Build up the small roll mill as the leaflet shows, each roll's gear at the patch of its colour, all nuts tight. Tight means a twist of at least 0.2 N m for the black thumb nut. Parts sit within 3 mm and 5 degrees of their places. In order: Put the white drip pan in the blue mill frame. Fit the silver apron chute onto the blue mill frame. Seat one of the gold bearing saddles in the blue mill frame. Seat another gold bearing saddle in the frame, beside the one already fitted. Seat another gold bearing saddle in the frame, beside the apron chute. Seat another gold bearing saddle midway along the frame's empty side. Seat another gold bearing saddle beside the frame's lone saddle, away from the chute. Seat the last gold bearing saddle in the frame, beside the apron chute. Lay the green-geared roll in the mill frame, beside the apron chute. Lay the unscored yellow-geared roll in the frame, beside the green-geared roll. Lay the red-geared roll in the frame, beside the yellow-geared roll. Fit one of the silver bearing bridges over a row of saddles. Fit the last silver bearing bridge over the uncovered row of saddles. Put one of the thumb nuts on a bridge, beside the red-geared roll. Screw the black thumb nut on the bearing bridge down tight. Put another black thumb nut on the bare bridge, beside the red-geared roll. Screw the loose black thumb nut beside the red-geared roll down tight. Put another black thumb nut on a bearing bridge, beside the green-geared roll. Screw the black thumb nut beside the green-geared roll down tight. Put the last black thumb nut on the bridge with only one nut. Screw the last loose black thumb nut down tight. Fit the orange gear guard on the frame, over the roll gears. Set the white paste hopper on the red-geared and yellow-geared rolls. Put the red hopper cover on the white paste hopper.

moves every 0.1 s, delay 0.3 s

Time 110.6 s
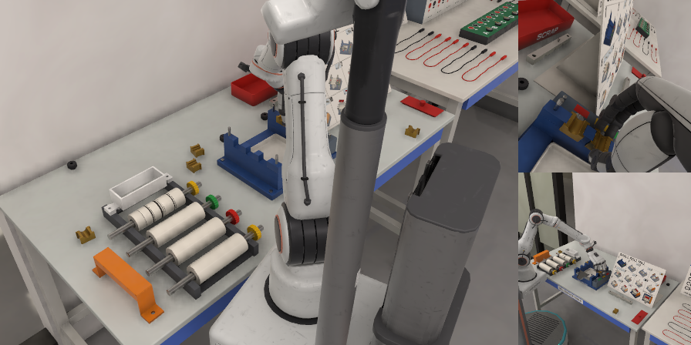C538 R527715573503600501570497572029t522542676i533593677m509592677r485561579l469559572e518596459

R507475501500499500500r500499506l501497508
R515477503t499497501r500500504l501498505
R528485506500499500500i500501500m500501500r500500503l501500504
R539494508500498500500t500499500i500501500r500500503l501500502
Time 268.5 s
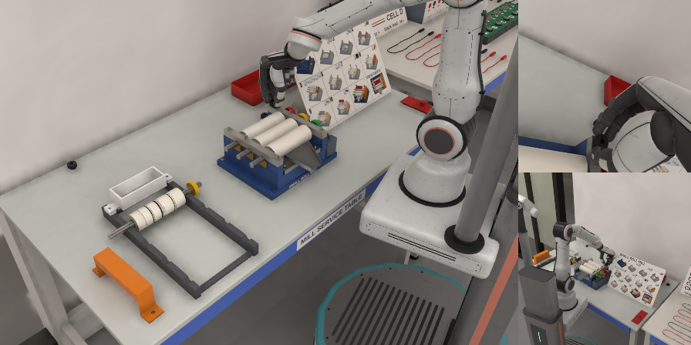C538 R511704589500600500456500590017t520548676i534585677m509587678r485561579l469560572e605588513

R501499500501517499500
R501499500500518499500
R501499500500517500500t507521493i498489496m499488495r500501499
R502499500500517500500t508518495i498490497m499489496
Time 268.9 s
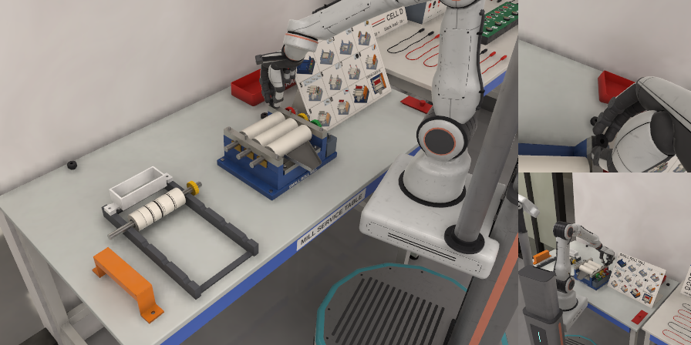C538 R510704589500600500472500596017t520548676i534585677m509586678r485561579l469560572e602588513

R502499499500517499500t508522493i498489497m499487495r500501500
R501499499500516499500t509524492i497487496m500486494
R501499499500511499500t509527490i497485495m500485493
hold
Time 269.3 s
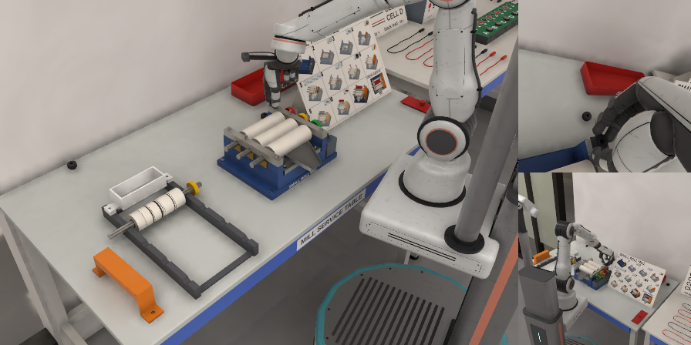C538 R510704589500600500498500600017t519548676i534585678m508587678r486561579l469560572e597589515

Rm499484493
R502499500i496486495
R502499500499501500500
R502499500499507500500
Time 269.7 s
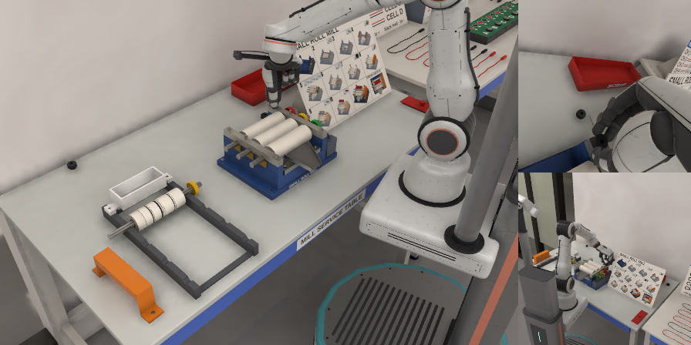C538 R510704589500600501507499600016t519548676i535584678m509587678r486561579l469560572e595590516

R502499500500514500500
R502499499500517500500t510527490
R502499499500518500500
R502499499499518500500
R501499499499518499500
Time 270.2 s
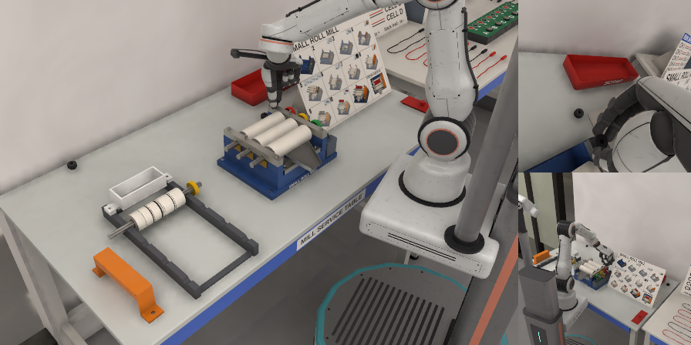C538 R510704589500600500520500598016t519548676i534584678m509587678r486561579l469560572e591591517

R501500500499518499500t513527490
R501499500500516500500
R502499499500510500500
hold
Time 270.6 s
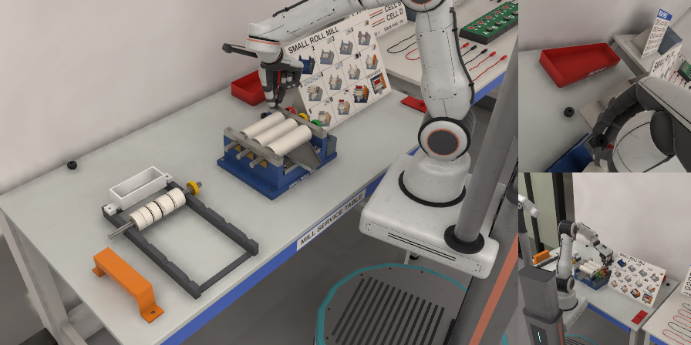C538 R510704589500600500544500590016t517548675i534585678m509586678r486561579l469560572e584593520

Rt516527490
hold
Rt512521493i497489496m499488495
R502499500499502500500t504507499i499496499m500496499
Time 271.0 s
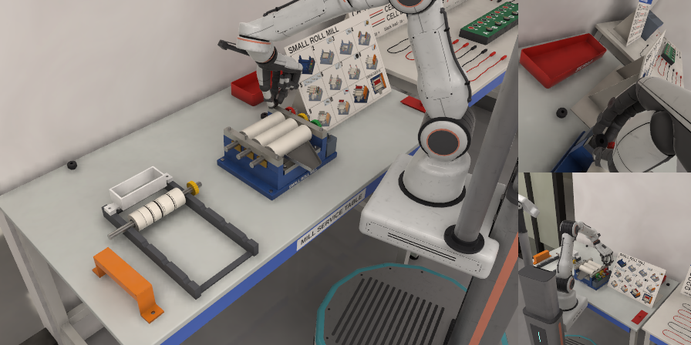C538 R510704589500600501554499584016t517548675i534585678m509586678r486561579l469560572e582594521

Rt500499500i500501500m500501500
Rt500499500m500501500
Rt501499500i500502500m500502500
Rt501498500i499502500m500502500
Rt502494500i499506500m500506500r500499502l500499502
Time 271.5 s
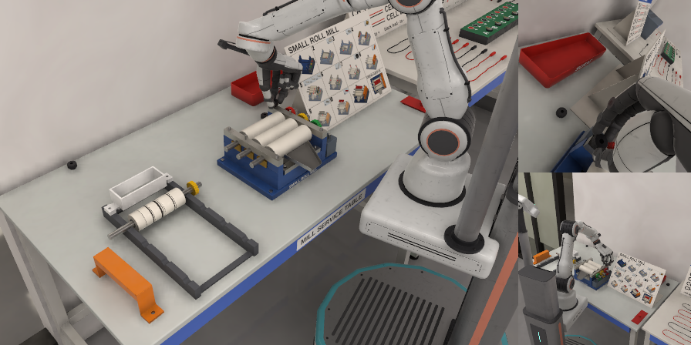C538 R510704589500600500555500584019t516546676i535586678m509587678r486561579l469560572e582594521

Rt504491500i499509499m500506499
Rt504494501i499507500m500505500r500497508l501497507
Ri500503500r500498505l502496506
Rr500498509l501498508
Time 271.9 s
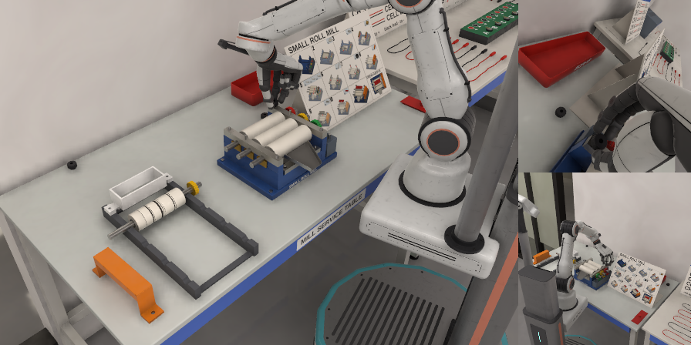C538 R511704589500600500555500583031t518541676i534592678m509593678r486560581l469559573e581594521

Ri500499500r500499507l501499505
Rr500499506l500501504
Rr500500503l501500503
hold
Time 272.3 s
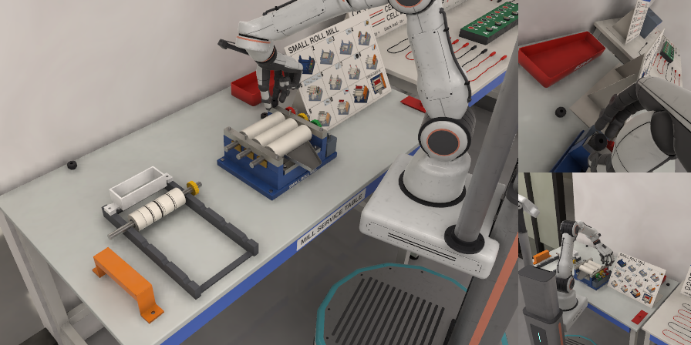C538 R510704589500600500555500583036t521538677i534596678m509595678r486557591l470556582e581594521

hold
hold
R501500500
R501500501
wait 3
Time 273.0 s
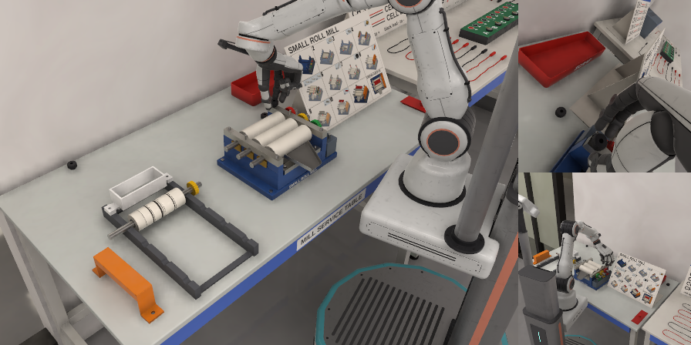C538 R510705589500600500555500583036t521538677i534595678m509595678r486557594l470556585e581594521

R500490499500502500500t501498500i500502500m500502500
R498482499500504500500
R496482502500506500500m500502500
R493487506500507500500t500499500
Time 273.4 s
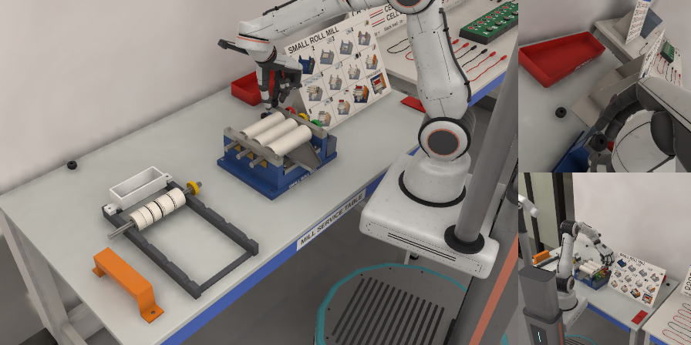C538 R510703589500600500556500583036t521538677i534596678m509595678r486557594l470556585e581594521

R488494512500510500500
R483500517500513500500
R479504521500515500500
R477505523500516500500
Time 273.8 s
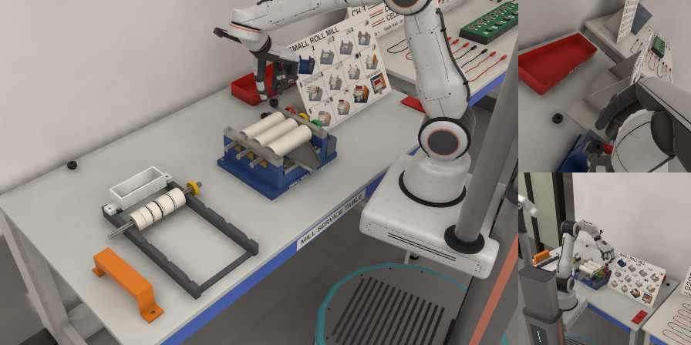C538 R507697592500600500566500576040t521536677i534597678m509597678r486557594l470556585e577597524

R477506523500517500500
R480508524500517500500
R489515523500515501500
R498524521500515501500
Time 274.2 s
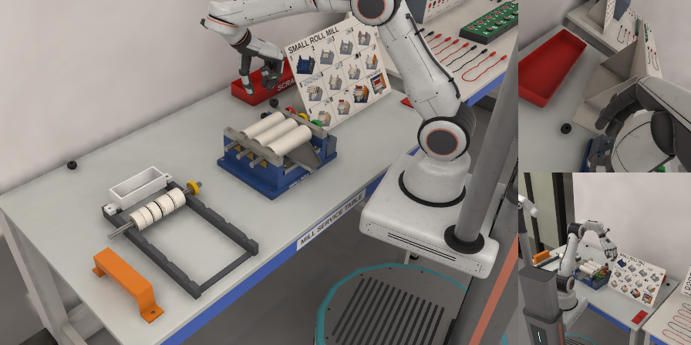C538 R497699601501600500582500557040t521536677i534597678m509597678r486557594l470556585e562609533

R509532520501514501500
R516538519501513501500
R520537516500510501500
R519531513500506501500
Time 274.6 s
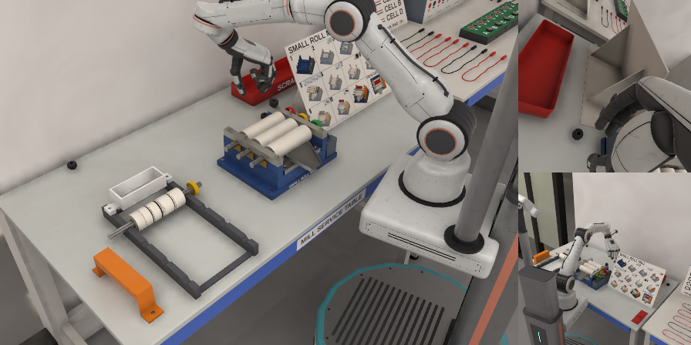C538 R495709610501600500593499537040t521536677i534597678m509597678r486557594l470556585e553622543

R517523509
R512514505501501500500
R506506501
R502502499500500500500
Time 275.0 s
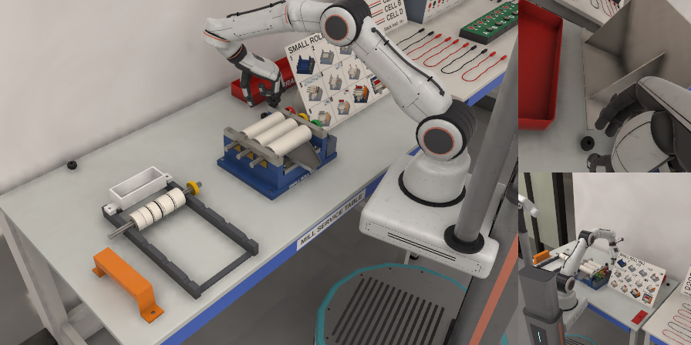C538 R502724616500600499596500527040t521536677i534597678m509597678r486557594l470556585e553625548

hold
R501498500
hold
hold
R501509500
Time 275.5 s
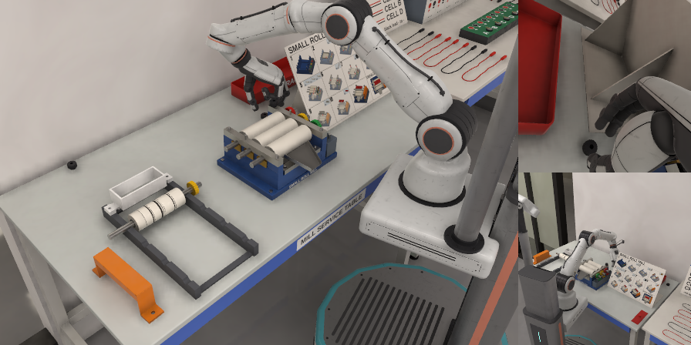C538 R504726617500600500597500526040t521536677i534597678m509597678r486557594l470556585e553625549

R501519500500500501500t500504500i500497500m500497500
R501521500t500506500i500495500m500495500
R501515500i500495500m500495500
R501508500t500501500i500499500m500499500
R501502500t500507498i500497499m500497499r500500499l500500499
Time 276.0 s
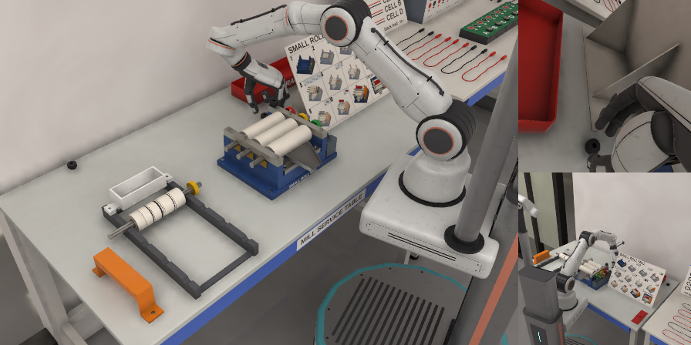C538 R504731617500600500597500526037t522537677i534596678m509596678r486557594l470556585e552627550

Rt500501500i500498500m500498500r500499500l500499500
Rt500506499i500497500m500496499r500500499l500500499
Rt501509498i499495499m500495498r500500496l501501497
Rt500498500i500500501m500501500r500500501l500501500
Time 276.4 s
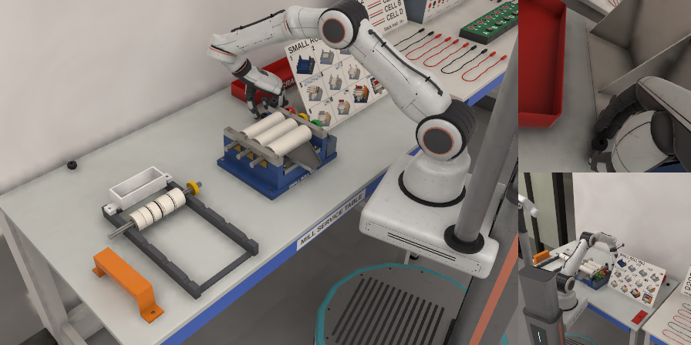C538 R504734617499600500597501526027t522544676i534592678m509592678r486557593l470556584e552628550

Ri500501501l500500501
Rt499494501i500502500m500502501r500500503
Rt500505499i500496498m500497499r500500499l501500500
Rt501516496i499492497m500493497r500500496l501501496
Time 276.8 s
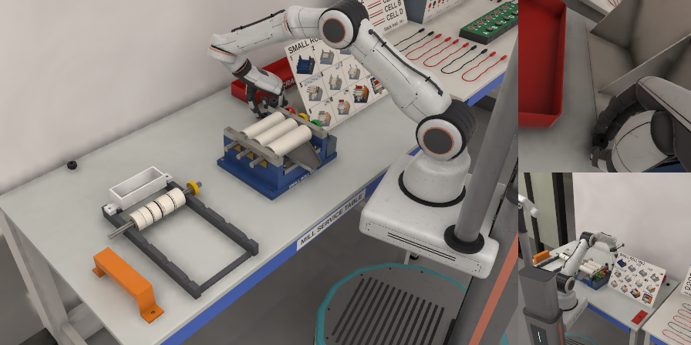C538 R504734617499600500597501526023t522545676i533590678m509590677r486557592l470556583e552628550

Rt500504500i500497500m500496500r500501500l501500500
Rt500499500i500502500m500500501r500500501
Rt500508498i499497499m500496499r500501499l500499500
Rt502519494i499493497m499492496r500500496l500500496
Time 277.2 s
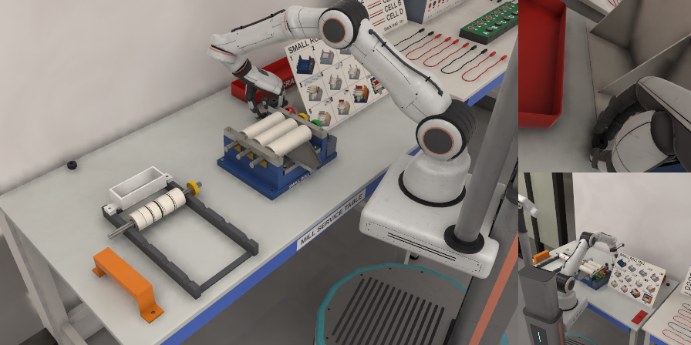C538 R504734617499600500597501526020t522547675i533587677m509589677r486557591l470556582e552628550

R501495500t502522493i499491497m499490495l501500496
R500485500i499490497m499489495r500500496l501501496
R497474499501499500500m500490496r500500496l501501497
R492466495501498500500t501519494r500501496l501501497
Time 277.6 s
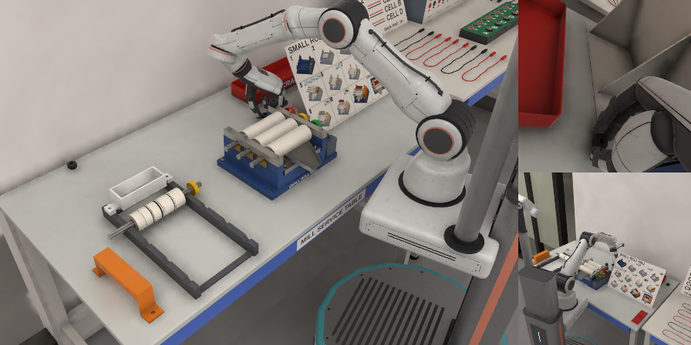C538 R504734617499600500597501526018t522548675i533588677m508588677r486557590l470556581e552628550

R485461490500495500500r499501496l500501497
R478459484500491500500
R475461478500488499500r499501496l500501497
R476465474500484499500
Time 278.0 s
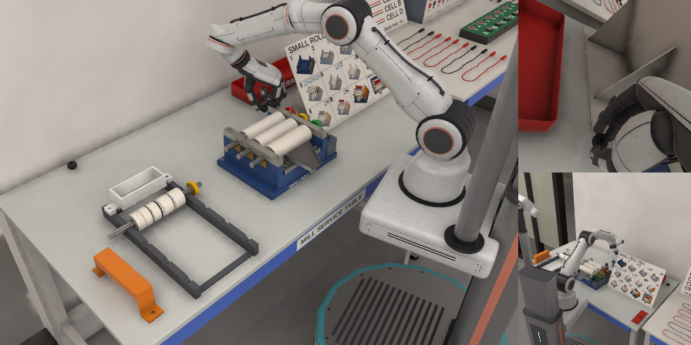C538 R501722616499600501596501529018t522549675i534587677m508588677r486558586l470557577e553623547

R479470472500482500500r500501497l500501497
R481471472500481500500
R482473472500481500500r500502498l500501499
R485479472500481500500
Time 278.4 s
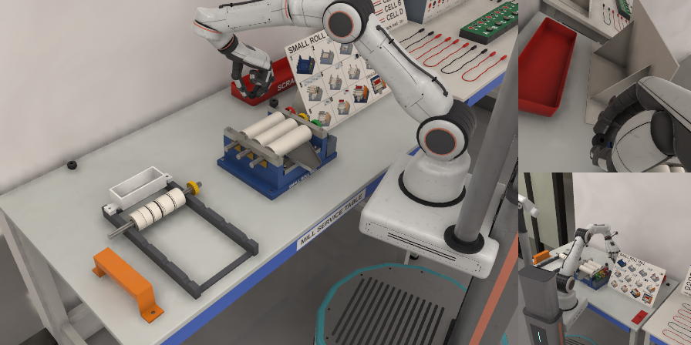C538 R491706606500600500588500548018t522549675i534587677m508588677r486558582l470558574e554617538

R489485473500481500500
R493491474500481500500
R496496474500482500500
R498498474499482500500
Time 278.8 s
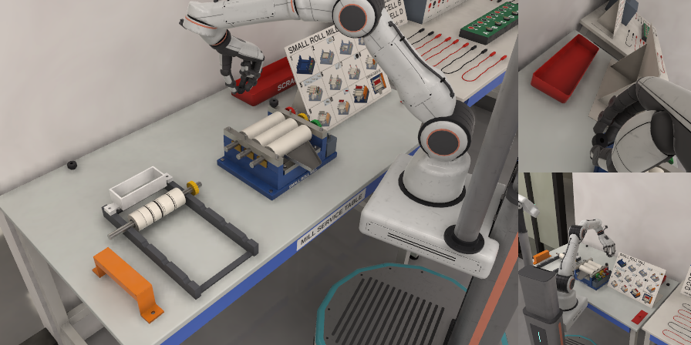C538 R483696594500600501570500571018t522549675i534587677m508588677r486560580l469559572e559609528

R498498475499482501500
R498498475500481501500
R499498475500481500500
R498498474500482500500
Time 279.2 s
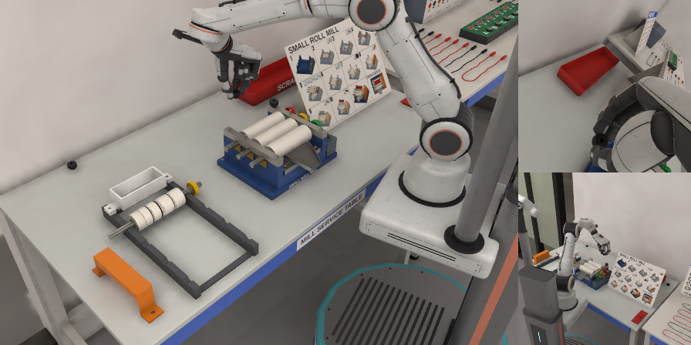C538 R481695583500600500548500588018t522549675i534587677m508588677r486560580l469559572e566602521

R498499474500482500500t500519493r499501499
R498499474499481500500
R498498475499482501500
R499498477500483501500
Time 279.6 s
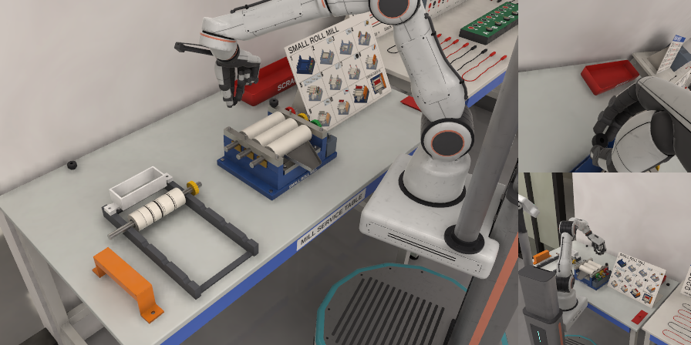C538 R479695571501600501521499598018t522549675i534587677m508588677r486560580l469559572e574597516

R499500479500484500500
R499502483499488500500
R500507488499492501500
R501512495
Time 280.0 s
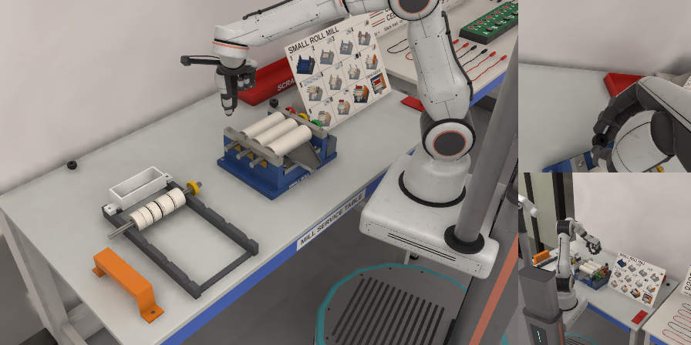C538 R478695561501600501493499600017t522549675i534587677m508588677r485561579l469559572e581593512

R501513499500498500500
hold
hold
hold
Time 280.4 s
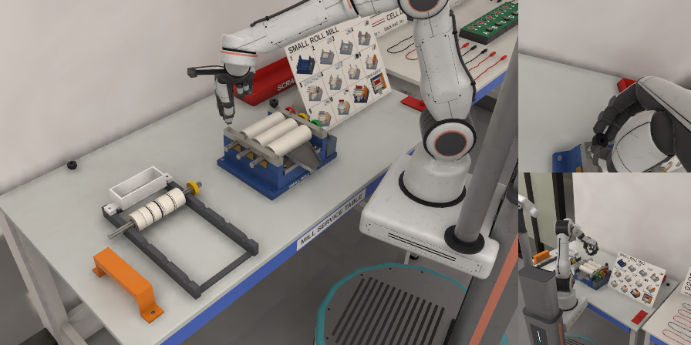C538 R478699556500600501483499598017t522549675i534587677m508588677r485561579l469559572e582593512

hold
R503503500499500501500
R505507499499500502500
R505508499
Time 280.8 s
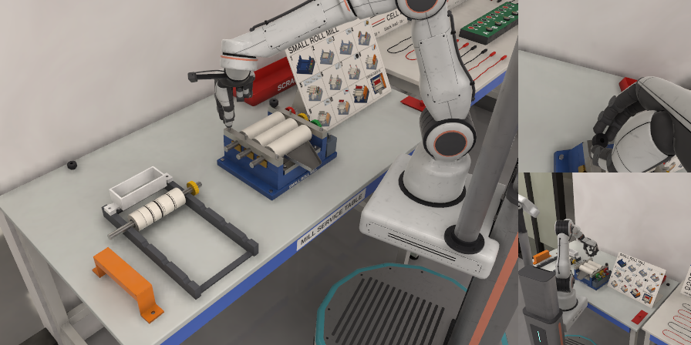C538 R478700556501600501482499598017t522549675i534587677m508588677r485561579l469559572e582593512

R503506500500502501500
R501504500500508500500
R501502500499514500500
R501500500499518500500t499519494i498490497r500501500
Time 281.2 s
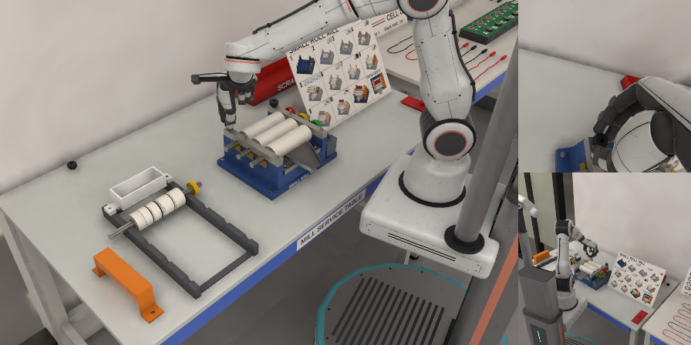C538 R479703556499600500482500598017t522549675i534587677m508588677r485561579l469559572e582593512

R501500500500519499500
R501500500500519499500
R501500500499518500500
R501500500499516500500
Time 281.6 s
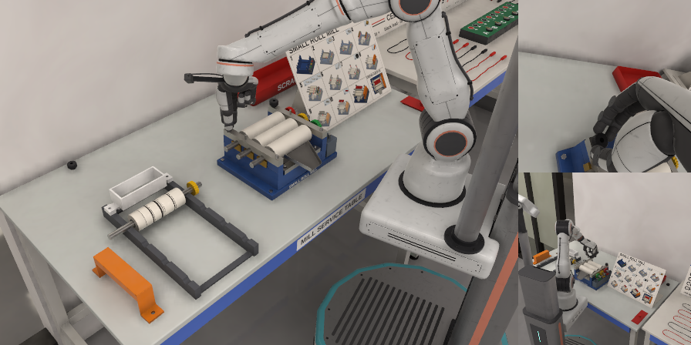C538 R478703556498600500504500600017t521549675i534587677m508588677r485561579l469559572e575596512

R502500500499514499500t501514495i498493498m500492497
R502500500500508499500t500505498i499498499m500497499
Rt500499500i500501500m500501500
Rt500499500i500501500m500502500
